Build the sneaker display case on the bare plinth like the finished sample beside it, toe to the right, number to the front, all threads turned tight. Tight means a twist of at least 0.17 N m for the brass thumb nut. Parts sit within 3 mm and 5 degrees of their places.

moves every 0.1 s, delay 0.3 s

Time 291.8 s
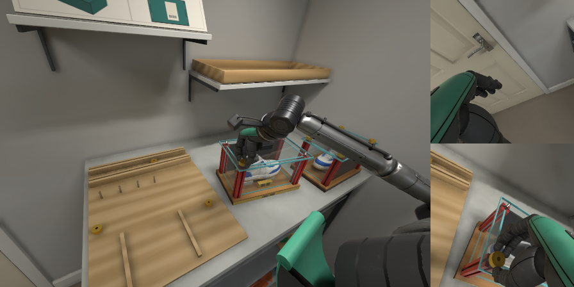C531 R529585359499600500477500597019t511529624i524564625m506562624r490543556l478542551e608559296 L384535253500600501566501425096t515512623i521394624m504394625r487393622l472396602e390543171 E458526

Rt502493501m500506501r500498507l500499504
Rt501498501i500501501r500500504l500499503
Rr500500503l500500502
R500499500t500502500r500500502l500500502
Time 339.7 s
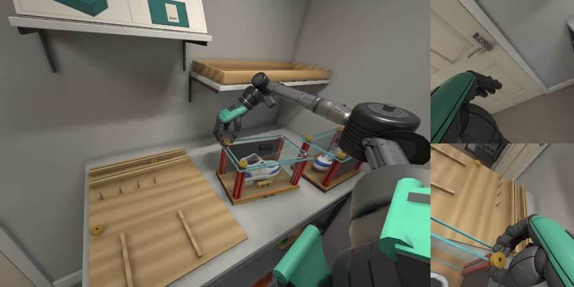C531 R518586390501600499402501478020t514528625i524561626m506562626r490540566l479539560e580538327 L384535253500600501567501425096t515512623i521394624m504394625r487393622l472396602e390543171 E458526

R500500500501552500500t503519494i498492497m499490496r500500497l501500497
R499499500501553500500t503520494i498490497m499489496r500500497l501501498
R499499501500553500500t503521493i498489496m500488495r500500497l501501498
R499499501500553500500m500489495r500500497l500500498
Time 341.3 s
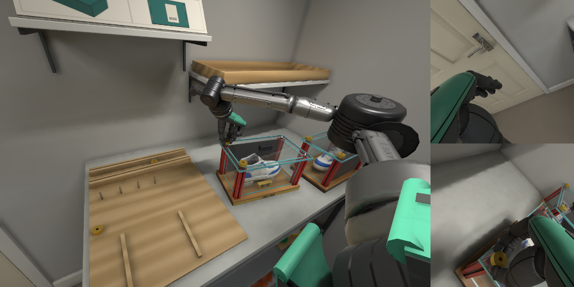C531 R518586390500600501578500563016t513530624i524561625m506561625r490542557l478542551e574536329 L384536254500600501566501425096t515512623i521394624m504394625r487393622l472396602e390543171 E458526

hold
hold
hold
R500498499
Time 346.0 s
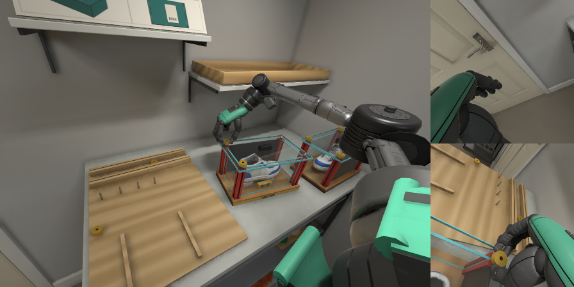C531 R518586390501600499402501480017t515531623i523562624m506563624r490541563l479540558e580539326 L384536254500600501567501425096t515512623i521394624m504394625r487393622l472396602e390543171 E458526

R498498501501527501500t502523491i499490497m500490496r500500497l500500498
R498499501501519500500l500500498
R498499501500518500500r500501497l500501498
R499498501500518500500t502524491l500501498
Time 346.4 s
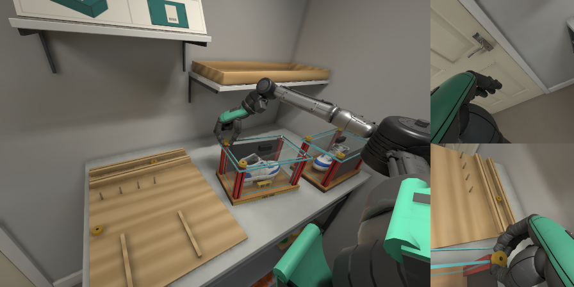C531 R517586390501600499403501525016t515531624i523562624m506563624r490540560l479540555e589542321 L384535254500600501567501425096t515512623i521394624m504394625r487393622l472396602e390543171 E458526

R499499502500520500500
R499499502501530500500
R499499502501543500500i498492497r500501499l500501499
R499499502501551500500
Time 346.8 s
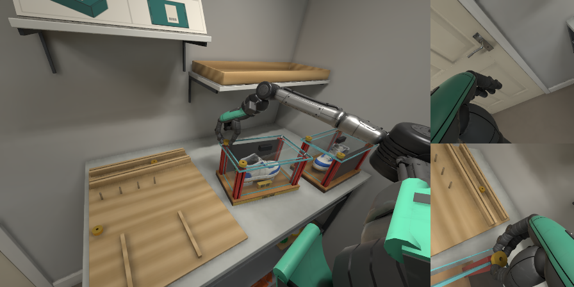C531 R517586390501600499413501548016t515531624i524561624m506563624r490541557l479541552e593544317 L384536254500600501567501425096t515512623i521394624m504394625r487393622l472396602e390543171 E458526

R500499502500553499500
R500499502500553499500
R500499502501553499500e478488519 Le499500500
R500499502501553499500
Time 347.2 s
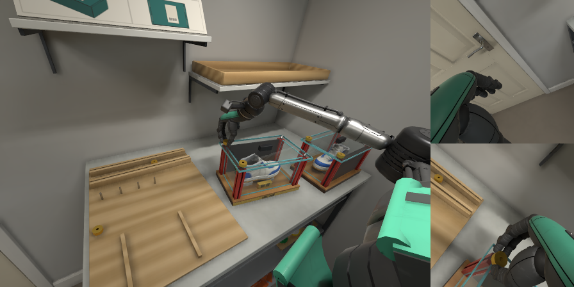C531 R517586390500600499454501589016t514531624i523561624m506563624r490542556l478542551e595545315 L384536254500600501567501425096t515512623i521394624m504394625r487393622l472396602e390543171 E458526

R501498502501553499500e465480524 Le500499500
R501499501500554499500
R502498501500554499500
R502499500500554499500e454486520
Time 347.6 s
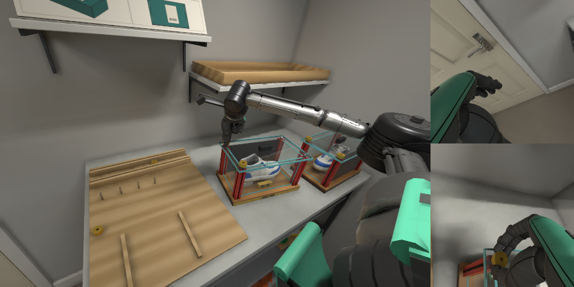C531 R517586390500600499523501597016t514531624i523561624m506563624r490542556l478542551e588541322 L384536254500600501567501425096t515512623i521394624m504394625r487393622l472396602e390543171 E458526

R502498500500550499500 Le499503503
R502498499500533498500e470493510
R501499499499514499500t503517495i500496499m500492497r499501499
Rt503518493i499494498m500491496
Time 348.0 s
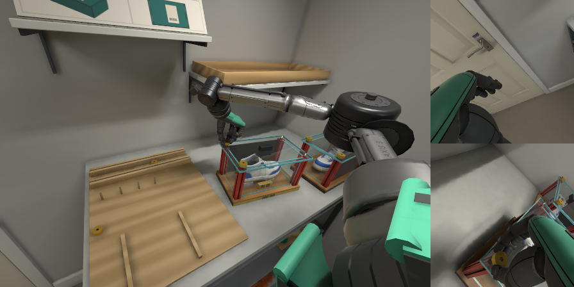C531 R517587390499600501582500557016t513531624i523561624m506563624r490542556l478542551e572535330 L384536254500600501567501425096t515512623i521394624m504394625r487393622l472396602e390543170 E458526

Rt503516495i499495499m500491497
Rt503517494i499495498
R501498499500499499500t501509498i500497499m499496498
R501498499500497499500t499500500i500500499m499500500
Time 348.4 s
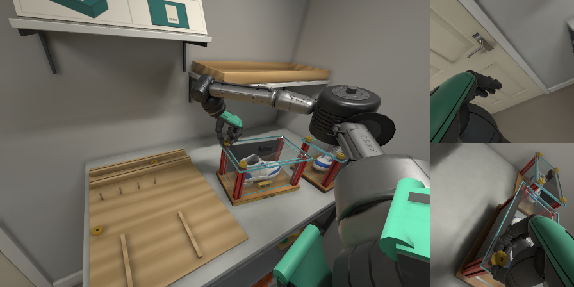C531 R517586390500600500592500539016t514531624i523561624m506564625r490543556l478542551e564533332 L384536254500600501567501425096t515512623i521394624m504394625r487393622l472396602e390543171 E458526

R501498500500493500500t500499500i500501500m500501500
R501497500500486500500t500499500i500502500m500502500
R501497500500474500500t500499500i500502501m501502500
R501497500500458500500t500499500i500503501m500503500
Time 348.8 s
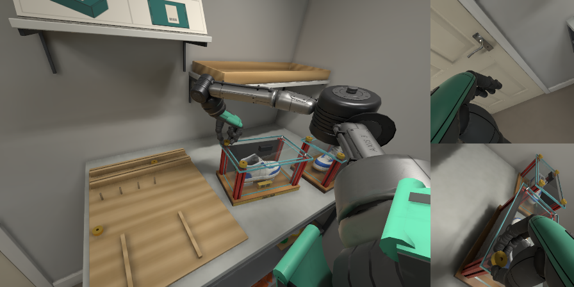C531 R517586390501600500591499541019t513530624i524562624m506564625r490543556l478542551e565533332 L384536254500600501567501425096t515512623i521394624m504394625r487393622l472396602e390543171 E458526

R501498500499447501500t500498499i500502500m500501500
R501498499499442501500m500501500
R500499499500441500500
R499499499501440500500
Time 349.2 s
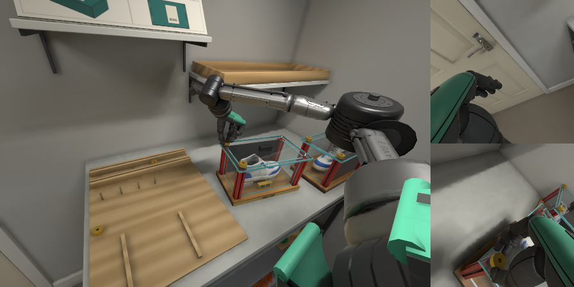C531 R518585391501600500566499575024t514527624i524565625m506567625r490543556l478542551e573535330 L384536254500600501567501425096t515512623i521394624m504394625r487393622l472396602e390543171 E458526

R499500499500441501500i500501500r500498502l500499502
R500500500500442501500t501499501i500502501r500499503l500499503
R501500500500444501500m500501500r500498507l501497504
R501500500500445501500l501499505
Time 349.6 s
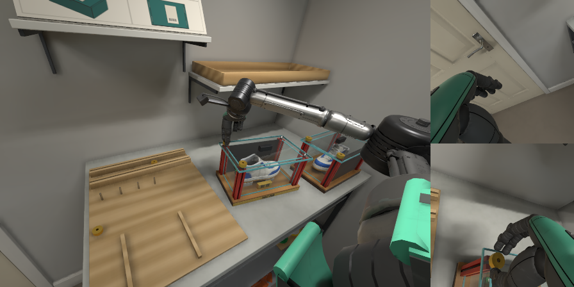C531 R517585390501600499491501600026t514526623i524565625m506567625r490543556l478542551e589542320 L384536254500600501567501425096t515512623i521394624m504394625r487393622l472396602e390543171 E458526

R500500500499446501500i500501500
R500501500499445501500r500500502l500500503
R500502500499444501500r500500502
R500502500500443501500r500500502l500500502e466484525 Le499500500
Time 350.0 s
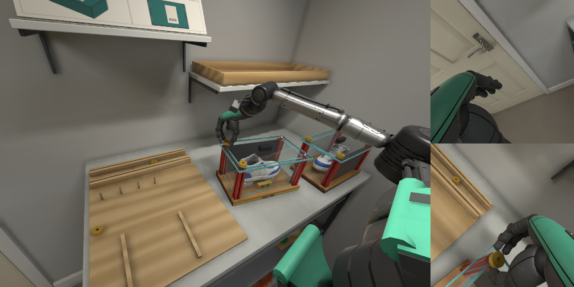C531 R517585390502600499424502565028t514525624i524567626m506568625r490540562l478539556e595544316 L384536254500600501567501425096t515512623i521394624m504394625r487393622l472396602e390543171 E458526

R499501500500447501500r500500502
R500498501501466501500r500500502l501500501
R499500499500486501500
R501500499
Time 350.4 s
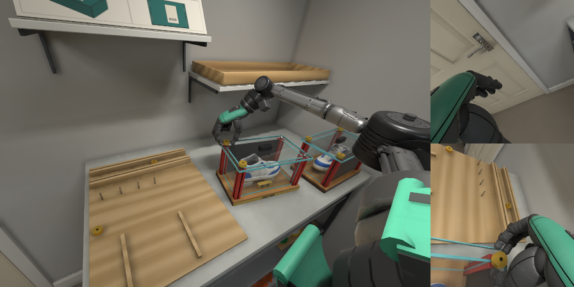C531 R518586390502600499400502494028t514525624i524568625m506568625r490540565l478539559e586540323 L384535254500600501566501425096t515512623i521394624m504394625r487393622l472396602e390543171 E458526

hold
hold
hold
R500501500t501503500i500496500m500497500
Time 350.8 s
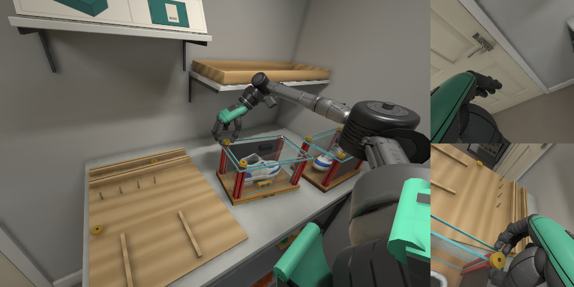C531 R518586390500600499403500474028t514525624i524568625m506568625r490540566l479539559e579538327 L384535253500600501567501425096t515512623i521394624m504394625r487393622l472396602e390543171 E458526

R501501500499501499500t501509500i500491500m500492500
Rt501503500i500499500m500499500
R500500500500502500500t501511497i499495498m500496498r500500498l500500499
R500500499500506500500t502520493i498492497m499492496r500500497l500500497
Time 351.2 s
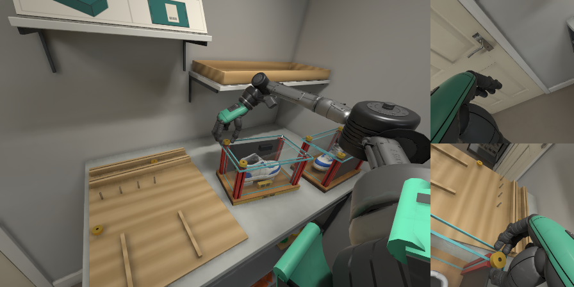C531 R518586390501600499403501474026t515526624i524566626m506567625r490540566l479539559e579538327 L384535253500600501567501425096t515512623i521394624m504394625r487393622l472396602e390543171 E458526

R500499499500512500500t503526490i498488496m499488495l501500497
R499499500501527500500r500500497
R499499500501542500500i499489496m500488496r500500497l501501498
R499499500501551500500m500490496l501500498
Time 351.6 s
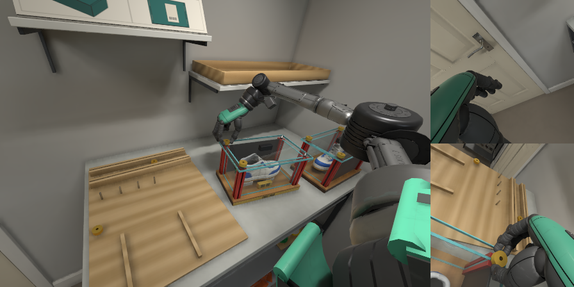C531 R518586390501600498402501480017t515531624i523562625m506564624r490540564l478539558e580538326 L384535253500600501567501425096t515512623i521394624m504394625r487393622l472396602e390543171 E458526

R499499501501553500500m500489496r500500497l500500498
R499499501501553500500l500500498
R499499502501553500500
R499499502500553500500t508524491i497490497r500501497l500501498
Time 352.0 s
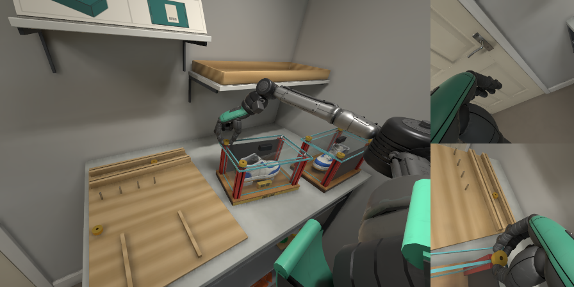C531 R518586390502600499407502536015t513532623i525561624m506563624r490540561l479540555e590542320 L384535253500600501567501425096t515512623i521394624m504394625r487393622l472396602e390543171 E458526

R500499502501553500500
R500499503501554500500
R500499502501552500500t513524491r500501499l500501499
R499500500500489500500
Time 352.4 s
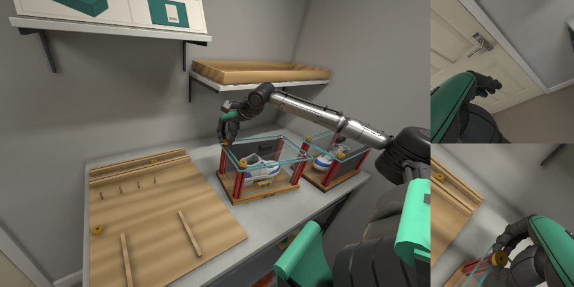C531 R517586390501600499453502588015t509532623i525560624m506563625r490540558l478540553e595545316 L384535254500600501567501425096t515512623i521394624m504394625r487393622l472396602e390543171 E458526

R499500499t516524491i497488496r500501499l500501499
hold
Rm500494497r500501499
Ri497485494
